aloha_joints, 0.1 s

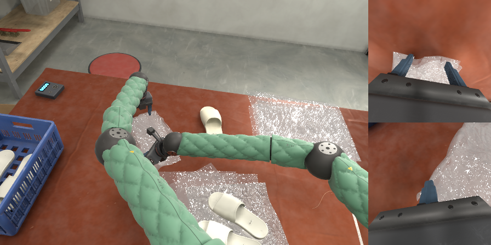R joints 81 -21 -105 62 76 -36 18, 687 595 40, 19 62 -76, 96 -29 0, 0. L joints 83 47 -103 45 99 -73 30, 952 675 13, 1 0 -100, 54 -84 0, 80. Torso joints 491. Camera -11 397 1004, 69 4 -72, 13 -99 7
[1.447, 0.814, -1.789, 0.779, 1.728, -1.279, 0.528, 0.73, 1.414, -0.368, -1.839, 1.075, 1.321, -0.628, 0.320, 0.00, 0.491]

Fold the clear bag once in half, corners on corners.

[1.441, 0.808, -1.797, 0.774, 1.717, -1.272, 0.539, 0.73, 1.439, -0.354, -1.816, 1.107, 1.325, -0.653, 0.330, 0.14, 0.490]
